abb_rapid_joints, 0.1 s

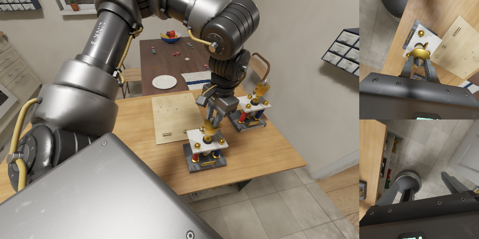R joints 127 40 -128 101 -72 25 145, 527 -352 265, 0 0 -100, 0 -100 0, 110. L joints 124 26 -110 123 -70 23 166, 435 176 275, 0 0 -100, 33 94 0, 29. Torso joints 762. Base. Head 41 48. Camera 110 52 637, 51 44 -74, 65 -76 0
T_ROB_R: MoveAbsJ [126.7,39.6,-128.3,100.5,-72.1,24.7,145.4], vmax, fine, tool0;
T_ROB_R: g_MoveTo 110.0;
T_ROB_L: MoveAbsJ [124.0,26.3,-109.6,123.5,-70.1,23.2,166.4], vmax, fine, tool0;
T_ROB_L: g_MoveTo 29.5;
Set_torso [762.2];
Set_base [0.0,0.0,0.0];
Set_head [40.7,47.8];

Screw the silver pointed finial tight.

T_ROB_L: MoveAbsJ [124.0,26.3,-109.8,123.5,-69.9,23.2,160.0], vmax, fine, tool0;
